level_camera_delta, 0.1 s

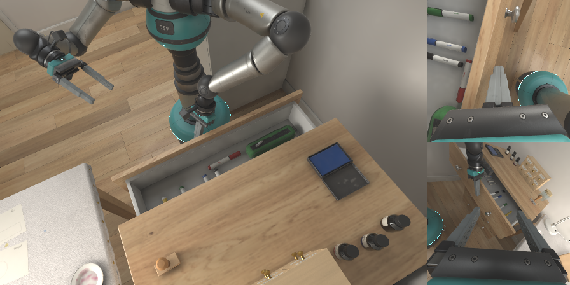R -381 543 457, 76 47 -45, -25 -42 -87, 80. L -123 780 415, -28 92 -28, -72 0 69, 0. Camera 858, -7 89 45, 100 8 0

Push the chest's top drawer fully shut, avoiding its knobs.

R500500500 L508503485500500500501
